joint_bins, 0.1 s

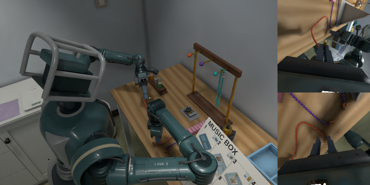R joints 86 30 -90 122 -94 91 -50, 338 -66 851, -1 0 -100, -63 -78 0, 22. L joints 92 62 -95 108 -40 65 14, 385 136 936, -24 -76 -61, -19 -58 80, 6. Torso joints 304. Base. Camera 60 -622 1690, 27 71 -65, 89 -44 -11

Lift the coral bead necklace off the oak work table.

128 128 128 128 128 128 128 52 125 137 129 134 131 115 132 0 128 128 128 128
